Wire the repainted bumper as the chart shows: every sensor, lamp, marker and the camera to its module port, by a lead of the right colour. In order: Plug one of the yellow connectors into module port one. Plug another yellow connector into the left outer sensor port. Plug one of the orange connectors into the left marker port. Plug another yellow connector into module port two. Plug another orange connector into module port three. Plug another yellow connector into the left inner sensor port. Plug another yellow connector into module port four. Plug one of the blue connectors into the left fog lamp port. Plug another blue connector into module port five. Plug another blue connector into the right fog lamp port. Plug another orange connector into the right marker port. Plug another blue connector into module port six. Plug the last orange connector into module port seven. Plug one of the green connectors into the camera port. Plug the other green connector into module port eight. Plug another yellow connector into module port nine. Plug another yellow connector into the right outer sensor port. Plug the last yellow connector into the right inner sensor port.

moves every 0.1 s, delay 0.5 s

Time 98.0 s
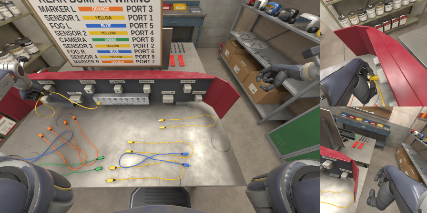C552 R611584343463593506516500599015t517526606i517568607m506543574r490541565l479540559e623586254 L337618360522591535596474507001t513465605i518443608m506454563r490457555l478458550e381554272 E500552

L502498503497506500500
L501499500501503500500
L501499499
L501499498
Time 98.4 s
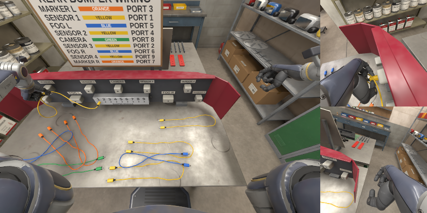C552 R611584343463593506516500599015t517526606i517568607m506543574r490541565l479540559e623586254 L338618360518590539595474517001t513465605i519443608m506454563r490457555l478458550e382553272 E500552

L501499501
L501499503500501500500
Lt505481489i504518488
Lt505480488i504520487
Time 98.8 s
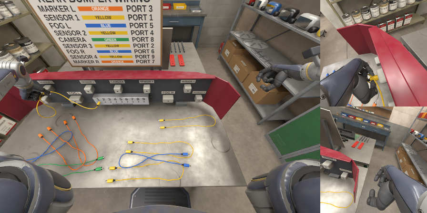C552 R611584342463593506516500599015t517526606i517568607m506543574r490541565l479540559e623586254 L338618359520592534596474513001t515465606i519443608m506454563r490457555l478458550e382553272 E500552

hold
hold
L500499501t505482490i504518489m500501501r500500501l500501501
L500499500t504492496i501507495m500501505r499500503
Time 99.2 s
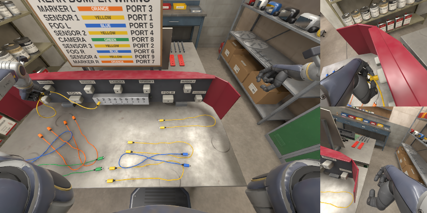C552 R611584342463593506516500599015t517526606i517568607m506543574r490541565l479540559e623586254 L338618359520592534596474513001t515465606i519443608m506454563r490457555l478458550e382553272 E500552

L500499499t503504501i499494499m500502508r500502508l501503505
Lt503507500i499490499m500501505r500502505l501502508
Lt502509501i499489500r500501503
Li499494501m500500502r500500502
Lm500500505l500500502
Lt500500499i500501500r500500502
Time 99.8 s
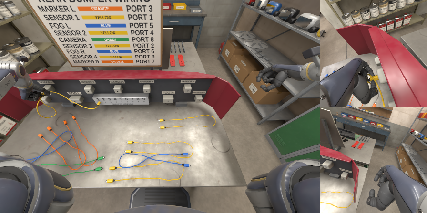C552 R611584342463593506516500599015t517526606i517568607m506543574r490541565l479540559e623586253 L338618359520592534596474512002t515466606i518442608m506456566r490457558l478459551e382553272 E500552

Lt500499500r500500502
L500499498
Lr500501501
Lr500501501
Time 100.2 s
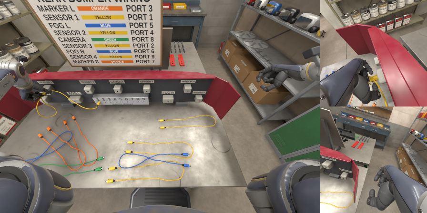C552 R611584342463593506516500599015t517526606i517568607m506543574r490541565l479540559e623586253 L338618359520592534596474512016t517475607i517431608m506457571r490459563l479461559e382553271 E500552

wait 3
L500496498
L499491496
L497485491
L496481485
